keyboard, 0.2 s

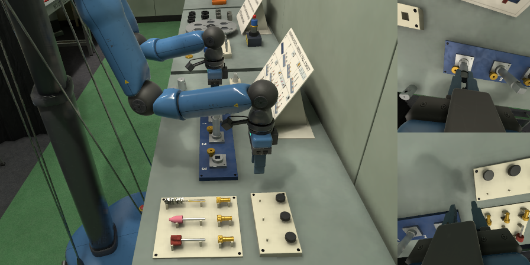R 137 617 716, 0 100 0, 0 0 -100, 36. L 30 594 1078, 0 100 0, -1 0 -100, 15. Base. Camera 707, -3 57 82, 100 5 0

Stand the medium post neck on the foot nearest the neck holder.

L> a1 f7 x15
